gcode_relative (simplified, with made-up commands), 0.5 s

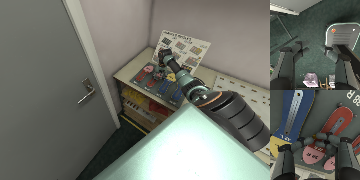R 484 -566 883, 0 0 -100, 64 77 0, 4, tips 0 -12 130, 12 11 131, -12 7 130. L 207 290 774, -3 13 -99, -11 -99 -12, 30, tips 0 24 145, 12 -23 147, -12 -23 147. Base. Head -36 52. Camera 112 -46 1512, 50 -36 -79, -59 -81 0

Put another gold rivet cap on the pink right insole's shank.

T1 G91 G1 X15.4 Y61.0 Z-8.1 A-0.2 B-0.1 C-10.6 S0.0
T2 G91 G1 X0.1 Y0.3 Z-0.1 A0.0 B0.0 C0.0 S30.0
